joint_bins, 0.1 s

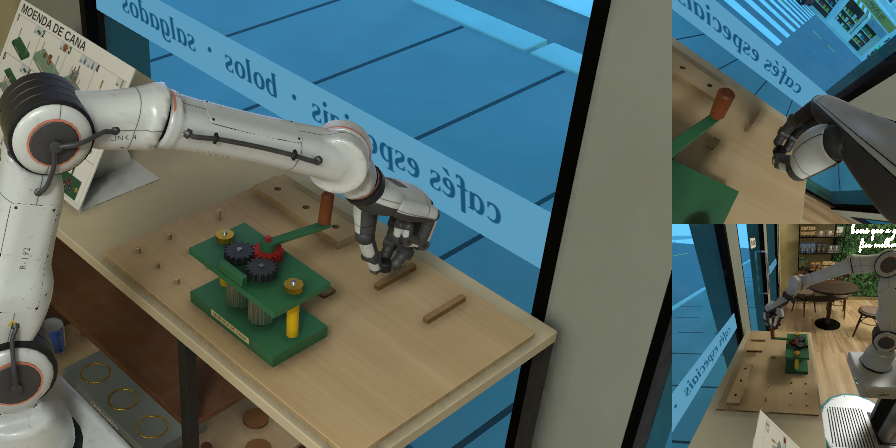R joints 19 8 105 12 38 -44, 653 -140 158, 1 0 -100, 100 0 1, 12, tips 22 49 176, 34 83 178, 8 82 178, -14 61 80, -31 59 73. Torso joints 506. Base. Camera -379 -1063 1176, 58 58 -57, 73 -68 5

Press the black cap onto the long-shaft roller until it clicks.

122 115 137 120 130 139 0 128 128 128 128 128 128 128 128 128 128 128 128 128 128 128 128 128 128 128
